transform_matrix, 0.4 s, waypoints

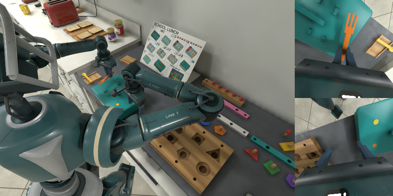R 299 -217 130, 0 1 -100, 64 77 0, 80. L 527 10 111, 0 1 -100, 34 94 1, 13. Base. Camera -164 -391 730, 65 16 -74, 20 -98 -3
right matrix: -0.767 0.642 -0.004 0.299 0.642 0.767 0.009 -0.217 0.009 0.004 -1.000 0.130; gripper: 0.080
left matrix: -0.940 0.341 0.004 0.527 0.341 0.940 0.005 0.010 -0.002 0.006 -1.000 0.111; gripper: 0.013
base: 0.000 0.000 0.000

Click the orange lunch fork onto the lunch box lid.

right matrix: -0.767 0.642 -0.004 0.299 0.642 0.767 0.009 -0.217 0.009 0.004 -1.000 0.129
left matrix: -0.917 -0.399 0.004 0.500 -0.399 0.917 0.006 -0.041 -0.006 0.004 -1.000 0.109; gripper: 0.007
